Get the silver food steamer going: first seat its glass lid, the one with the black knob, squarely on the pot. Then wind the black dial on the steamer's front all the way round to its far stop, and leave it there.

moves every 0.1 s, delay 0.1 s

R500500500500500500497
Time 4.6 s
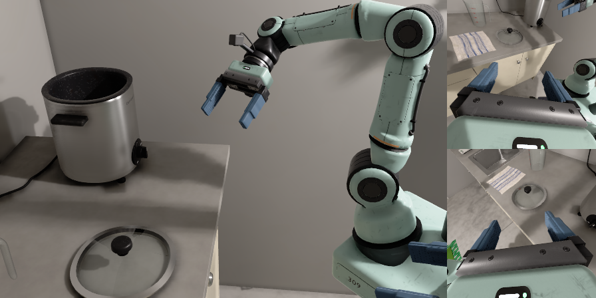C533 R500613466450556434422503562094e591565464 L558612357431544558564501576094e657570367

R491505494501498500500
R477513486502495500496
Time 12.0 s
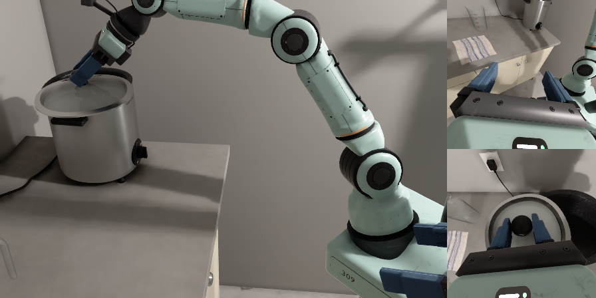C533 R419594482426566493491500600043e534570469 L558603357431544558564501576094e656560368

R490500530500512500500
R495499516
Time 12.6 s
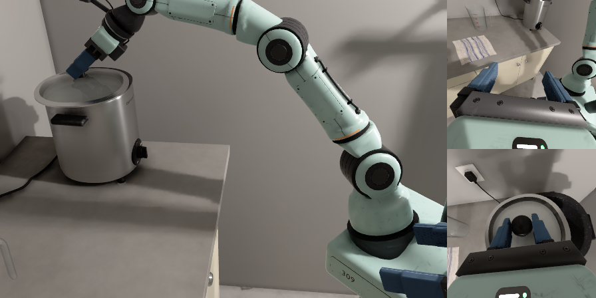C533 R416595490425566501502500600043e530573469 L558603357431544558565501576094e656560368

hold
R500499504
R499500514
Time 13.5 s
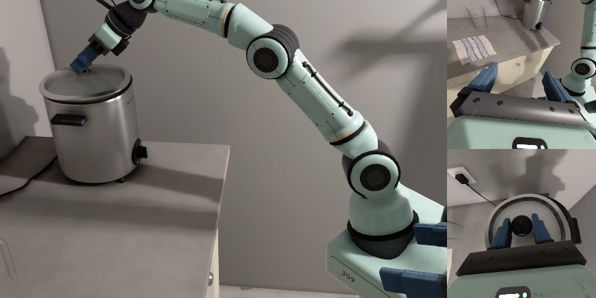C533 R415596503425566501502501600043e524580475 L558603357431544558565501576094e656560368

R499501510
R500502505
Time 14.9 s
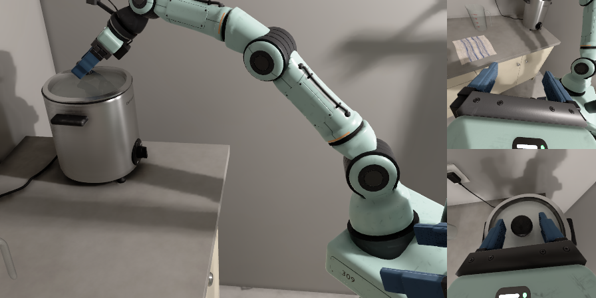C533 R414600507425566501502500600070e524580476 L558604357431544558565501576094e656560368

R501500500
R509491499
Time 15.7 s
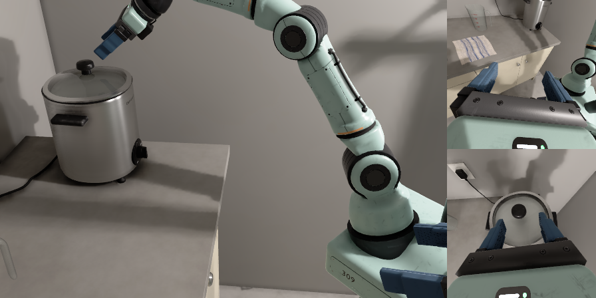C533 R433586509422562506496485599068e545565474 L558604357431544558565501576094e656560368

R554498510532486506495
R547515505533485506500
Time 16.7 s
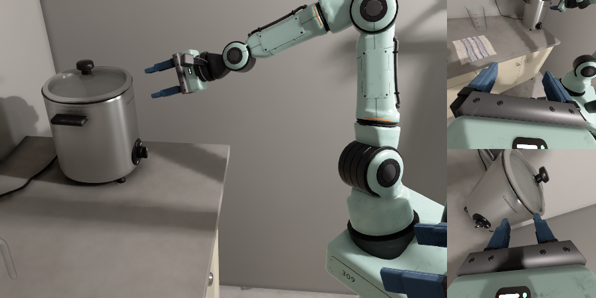C533 R455616507406532516476410536046e576564491 L558603357431544558565501576094e656560368

R501570484
R501568486e450506498
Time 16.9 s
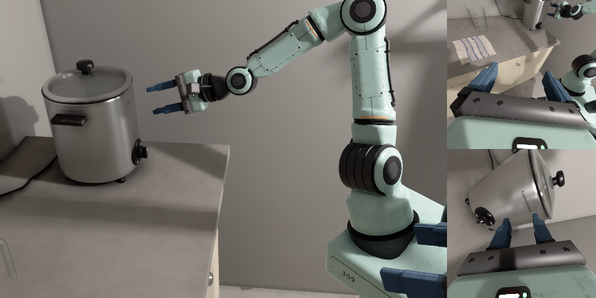C533 R455627504405528514477406526046e571566495 L558603357431544558565501576094e656560368

R501558491501500500500e449504490
R501547495e459509498
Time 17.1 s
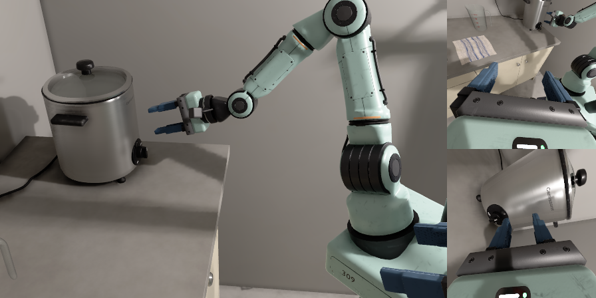C533 R455639502405527514477406525046e561567493 L558603357431544558564501576094e656560368

R500542497e473520518
R500542499e481529533
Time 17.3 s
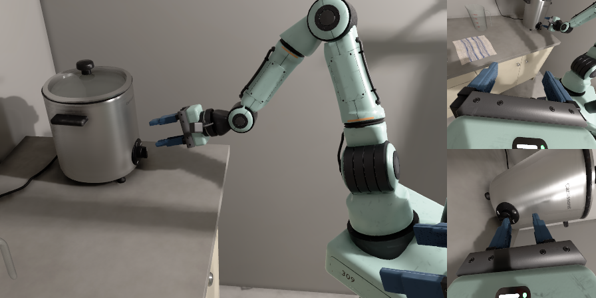C533 R455645501405527514477406524046e556570495 L558604357431544558564501576094e656560368

R500535500e487527531
R500521500500500499500
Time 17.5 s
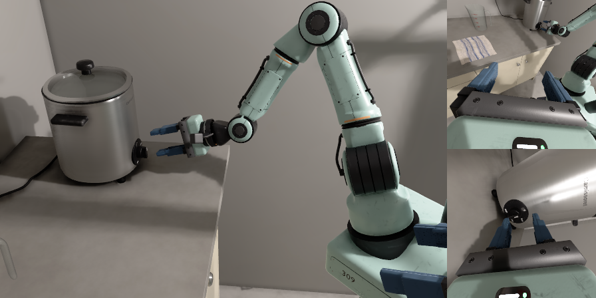C533 R455652501405527514477406525046e553575501 L558603357431544558564501576094e656560368

hold
R500502499
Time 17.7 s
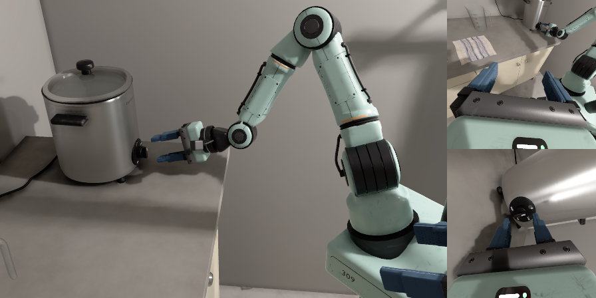C533 R455654501405527514477406525046e553577503 L558603357431544558564501576094e656560368

hold
hold
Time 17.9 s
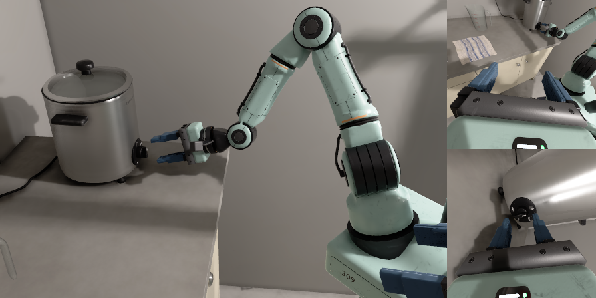C533 R455654501405527514476406525046e553577503 L558603357431544558564501576094e656560368

R494502500500500501500
R485505499501501504500
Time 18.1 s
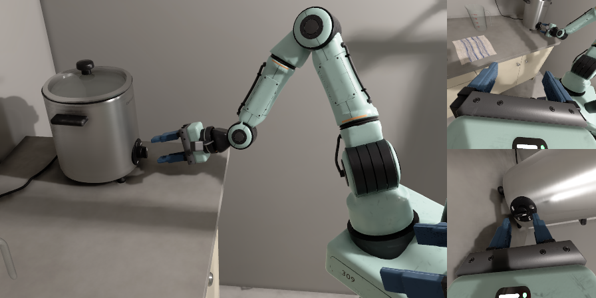C533 R455655501405527514477406525046e552577503 L558603357431544558565501576094e656560368

R478507499501502505500 L500500500
R476507501501502506500
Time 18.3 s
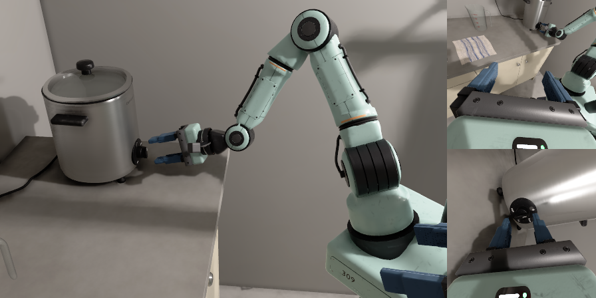C533 R451656501404524515480405524046e550581506 L558603357431544558565501576094e656560368

R478506503
R483504503
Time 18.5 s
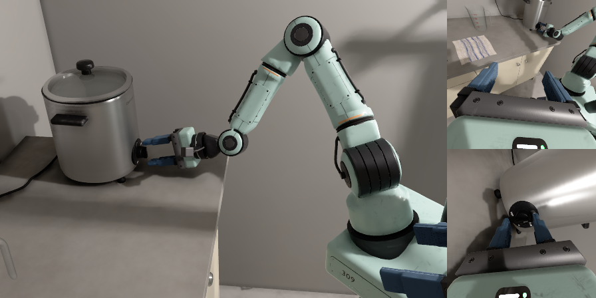C533 R447657501404521516483404524046e547586509 L558603357431544558565501576094e656560368

R489503502
hold
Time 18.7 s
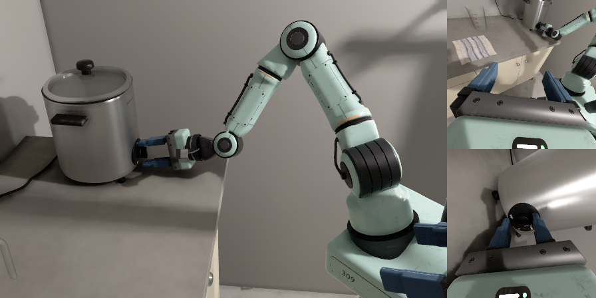C533 R445657501404521516483404524046e546588510 L558603357431544558564501576094e656560368

R498501500
R500500500500500500460
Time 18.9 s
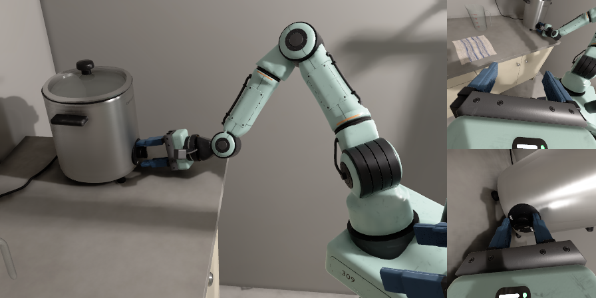C533 R444658502404521516483404524046e546588510 L558603357431544558565501576094e656560368

R500500500500500500460
R500500500500500500460
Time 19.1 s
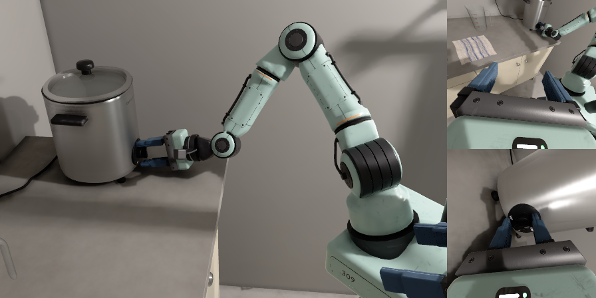C533 R444657502403520516484404524037e546588510 L558603357431544558565501576094e656560368

R500502499500500499490
R500502499499500499490
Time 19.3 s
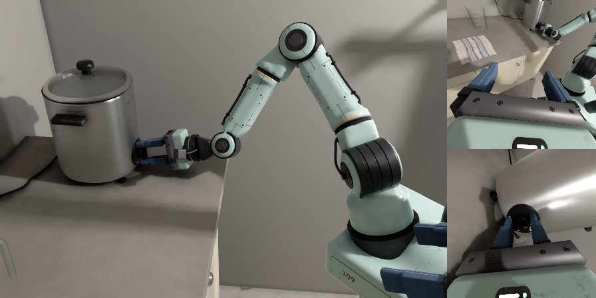C533 R444657502403520517485404524037e545588511 L558603357431544558565501576094e656560368

R500502499486503501490e503503504
R500502499464507505500
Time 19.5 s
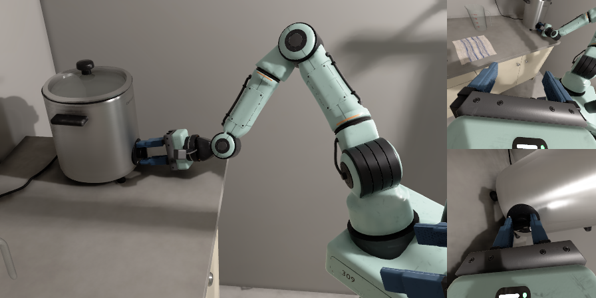C533 R444657502403519517486405527037e546589511 L558604357431544558565501576094e656560368

R500502499445511508500
R500503499435513511500e523537535
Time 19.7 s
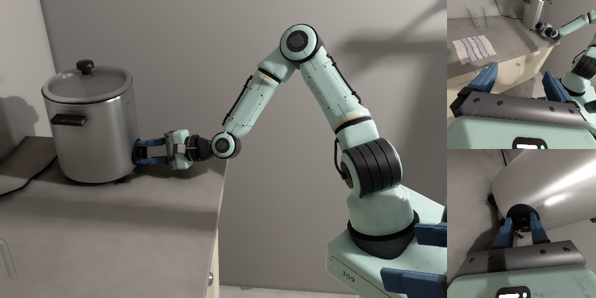C533 R444657502403519517493416553036e548593515 L558604357431544558565501576094e656560368

R500503499433513511500
R499503498432513511500
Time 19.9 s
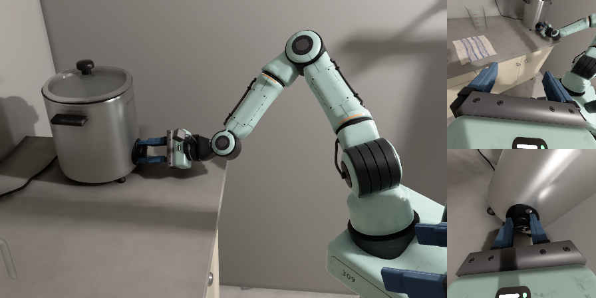C533 R445657502403519518503442582035e552600521 L558603357431544558565501576094e656560368

R499503498432513511500e523556530
R499503497431513512490
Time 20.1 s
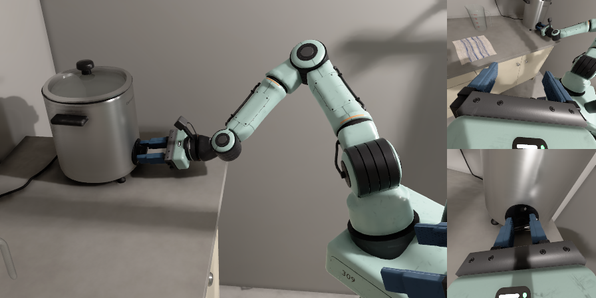C533 R444657502404520518511469594034e554604524 L558603357431544558565501576094e656560368

R499503497432513512500
R500503496432514512500e513556514
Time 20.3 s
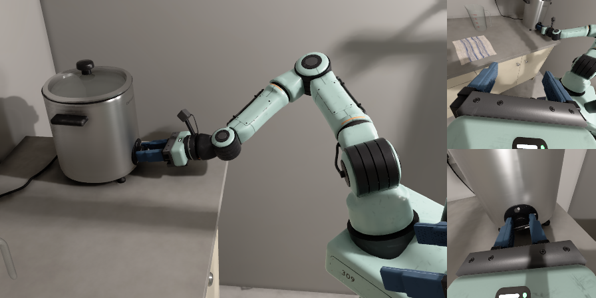C533 R444657502403520515519519596034e560620531 L558603357431544558565501576094e656560368

R500503497445513509500e504532506
R499502497466510504500
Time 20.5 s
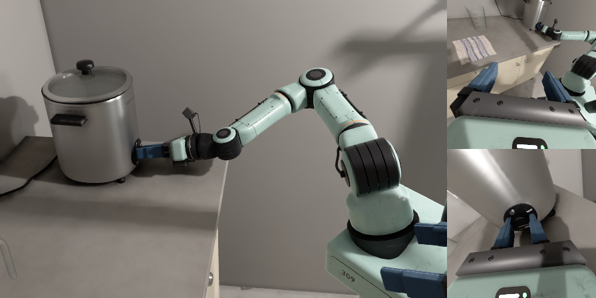C533 R445657502403519514522553582035e563629533 L558604357431544558564501576094e656560368

hold
hold
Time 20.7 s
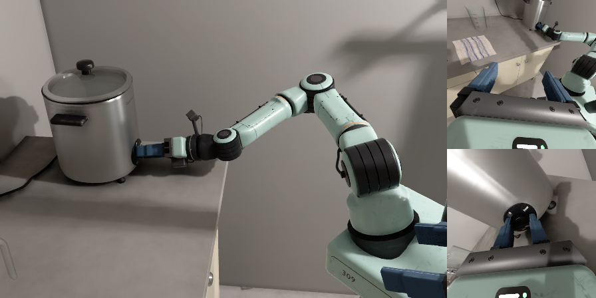C533 R445657502403519515524562574035e563630533 L558603357431544558565501576094e656560368

hold
R498502498499502498511
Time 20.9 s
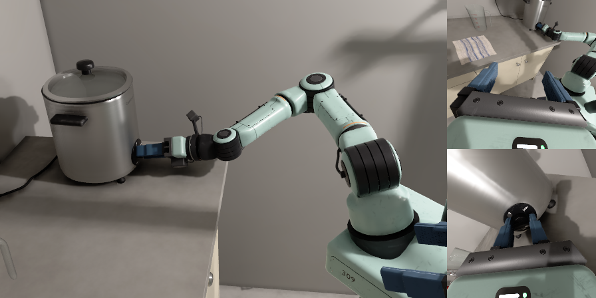C533 R445657502403519515524563574035e562629533 L558603357431544558565501576094e656560368

hold
R499501500
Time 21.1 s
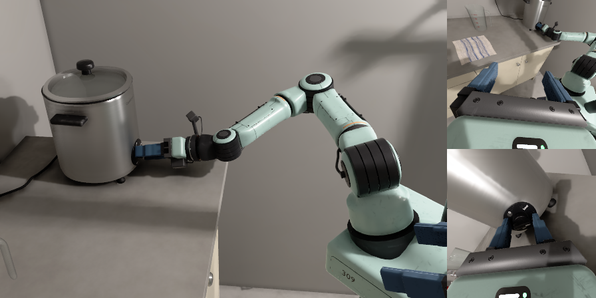C533 R444657501403520516525563573046e561629533 L558603357431544558565501576094e656560368

R501500500513498497500
R501500500534493493500
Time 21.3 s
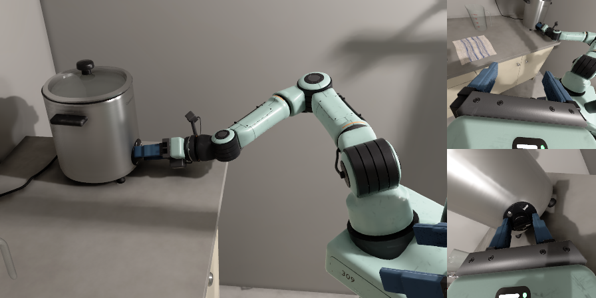C533 R444658501404521516526561575046e561628533 L558603357431544558565501576094e656560368

R500500500552489490500
R500500500561487489500e482439480
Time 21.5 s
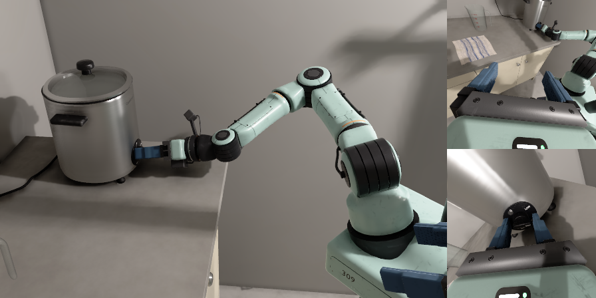C533 R444657501404521516523536590046e559620531 L558603357431544558565501576094e656560368

R500500501563486488500
R500500501564486488500
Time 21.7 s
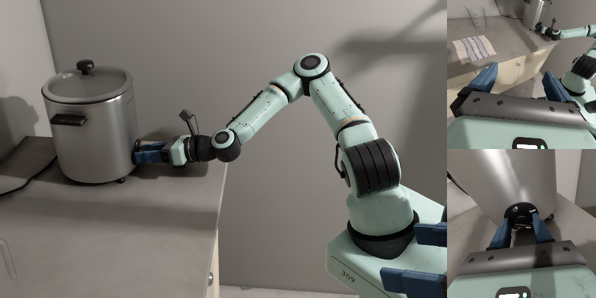C533 R444658501403520516516499599046e556609527 L558603357431544558565501576094e656560368

R500500501564487488500
R500500500563487488500e476453464
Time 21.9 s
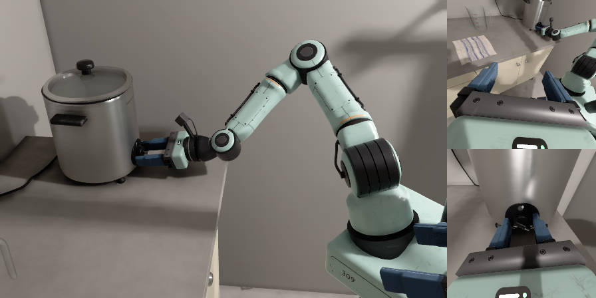C533 R444658502403520516507461592046e552600522 L558603357431544558564501576094e656560368

R500499500563487488500
R500499500563486488500
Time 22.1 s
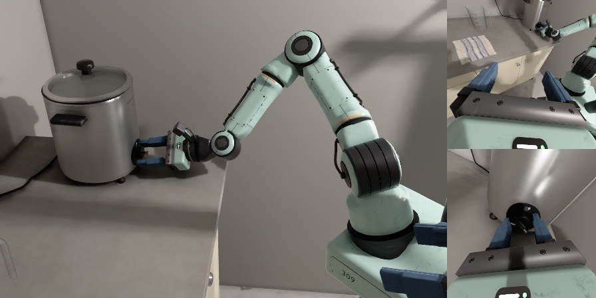C533 R444658501404521517497430571046e548593515 L558604357431544558564501576094e656560368

R500499500550489491500
R500500501530494494500
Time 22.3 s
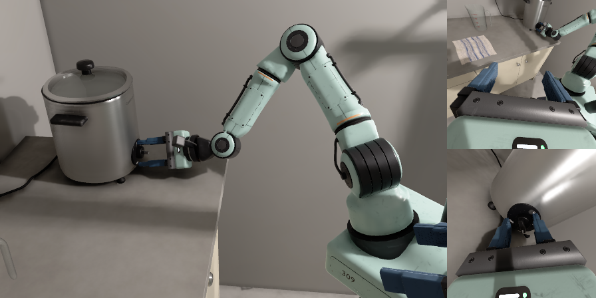C533 R444657501403520516488410542046e545588510 L558604357431544558564501576094e656560368

hold
hold
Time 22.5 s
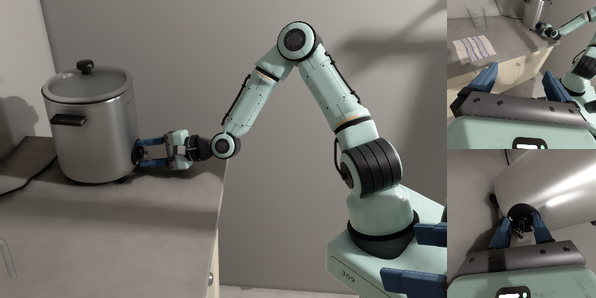C533 R444658502404521517486406532046e544587509 L558603357431544558564501576094e656560368

R500500500500500500500
R500500499500500500460
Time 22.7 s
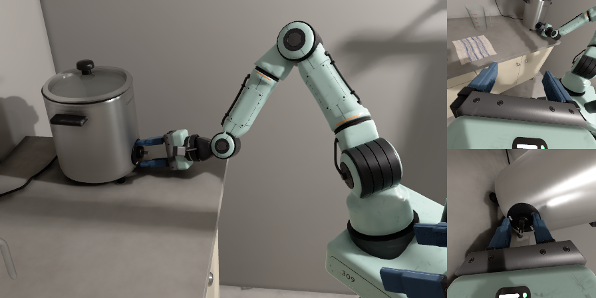C533 R444658502404521517486406532046e544587509 L558603357431544558565501576094e656560368

R500500499500500500460e499498497
R501502499499500499465e499498498
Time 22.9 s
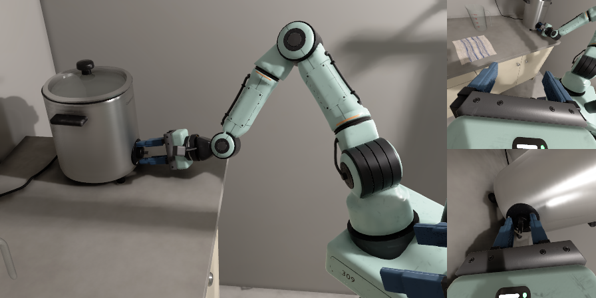C533 R444657502403520517487406531034e544587508 L558603357431544558565501576094e656560368

Re499498498
hold
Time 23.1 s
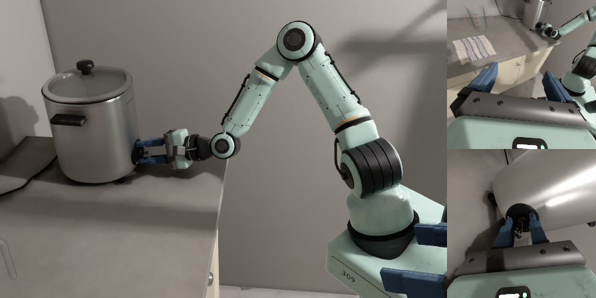C533 R444657502403519517487406532034e544587508 L558603357431544558565501576094e656560368

R501503499486502501500
R501503499466506505500
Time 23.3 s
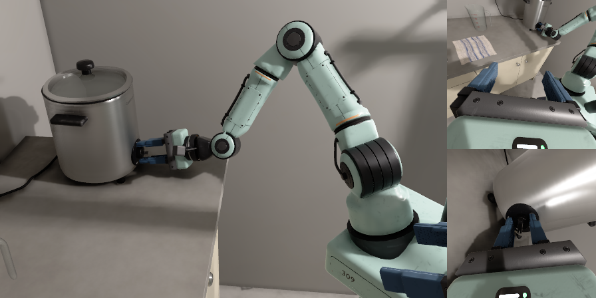C533 R444657502403519517487407534034e544587508 L558604357431544558565501576094e656560368

R501503498447510509500e517524528
R501503498438512510500
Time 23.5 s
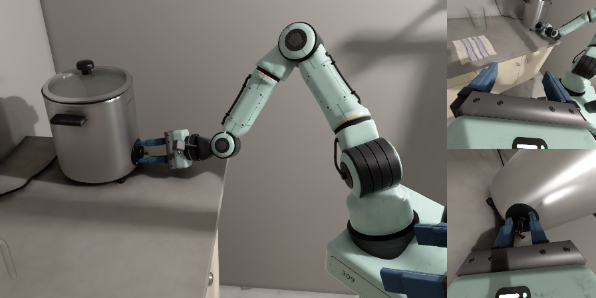C533 R444657502403519517494419559033e547590513 L558604357431544558565501576094e656560368

R500503498435513511500
R500503498434513511500
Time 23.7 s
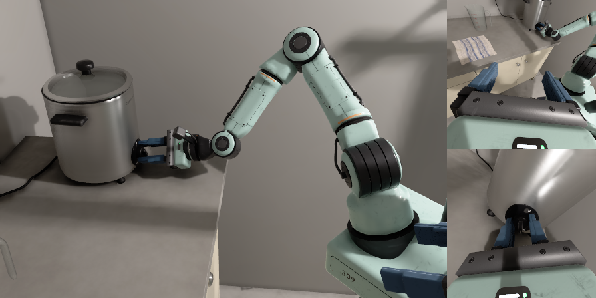C533 R444657502403520517504446584033e551596519 L558603357431544558565501576094e656560368

R499503498434513511500e522552532
R499503498435513511500
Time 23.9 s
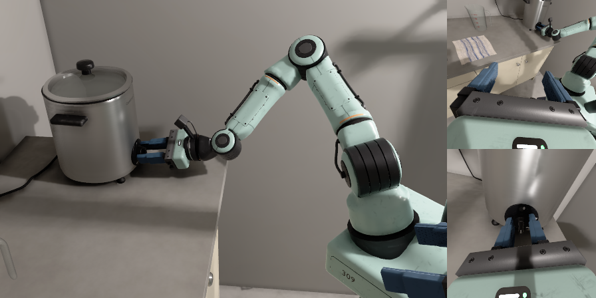C533 R445657502403520517513482598032e555605525 L558603357431544558565501576094e656560368

R498502498435514512500
R498502498435514512500e514564519
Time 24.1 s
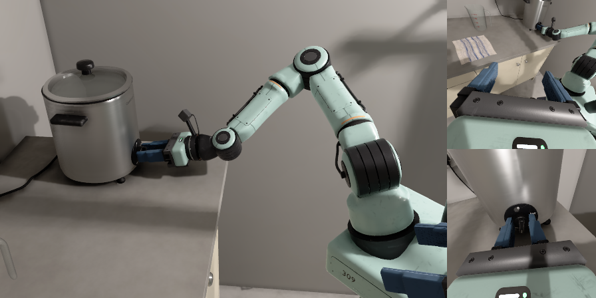C533 R445657502403520516520520596032e558615530 L559604357431544558565501576094e656561368

R498502499447512509500
R498501499467508505500
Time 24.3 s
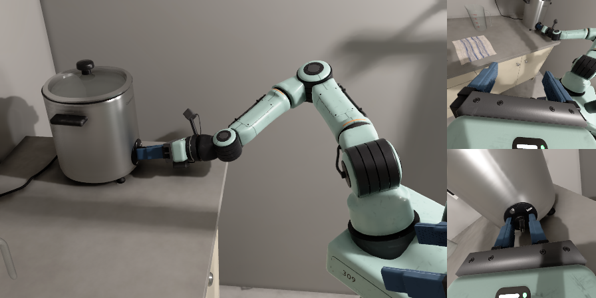C533 R445657501403520516525552582033e561624532 L558603357431544558565501576094e656560368

R498501500
hold
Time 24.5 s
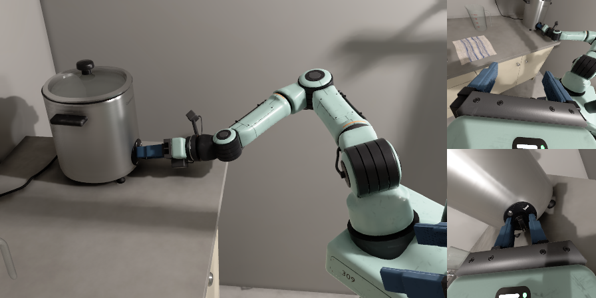C533 R445657501403520516526562574033e562627533 L558603357431544558565501576094e656560368

hold
R498501501498501500514
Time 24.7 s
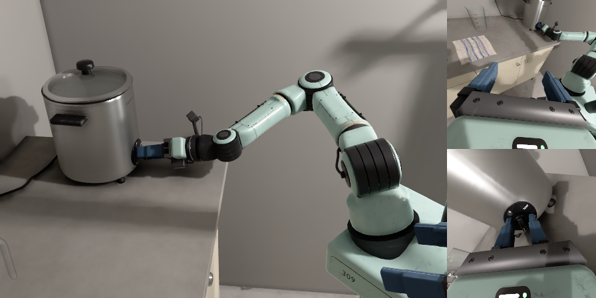C533 R445657501403520516526562574032e561628533 L558603357431544558565501576094e656560368

hold
R498501500499500500500
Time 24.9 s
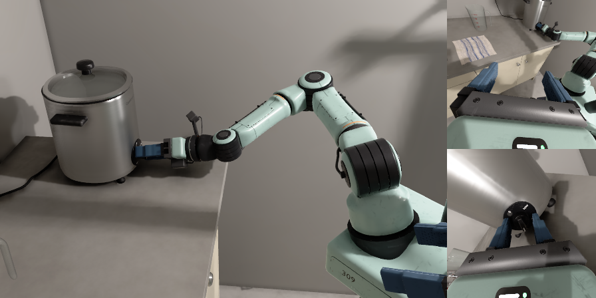C533 R444658502404520517526563573047e561628533 L558603357431544558565501576094e656560368

R509496498499500499500
R523490495499500497517
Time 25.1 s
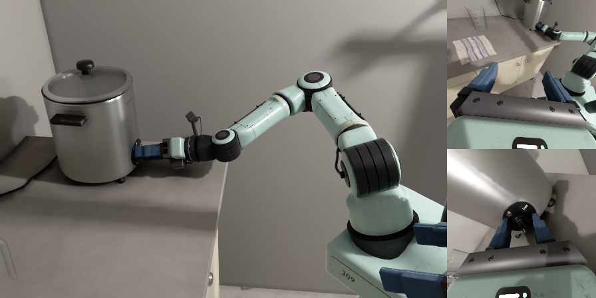C533 R445657501404521516526563573047e562628533 L558603357431544558565501576094e656560368

R534476494499500495500
R538462494499500494517
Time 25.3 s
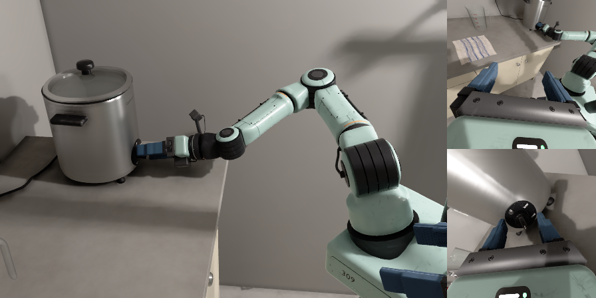C533 R450654501404523516528563573064e566623533 L558603357431544558565501576094e656560368

R535453494499500495500
R530453494
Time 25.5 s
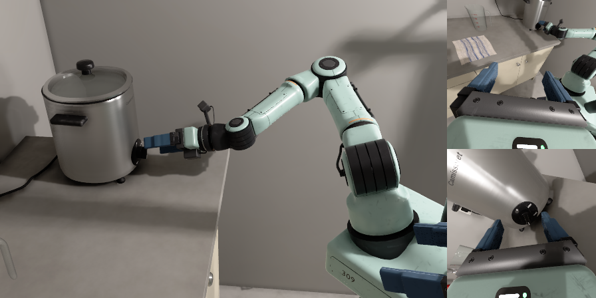C533 R457646500405526516530562572081e572612531 L558603357431544558565501576094e656560368

R520465495
R510481498
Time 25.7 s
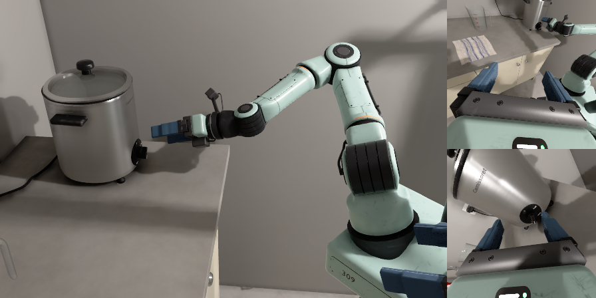C533 R461639499405528516530562572081e577605529 L558603357431544558565501576094e656560368

R503493499
hold
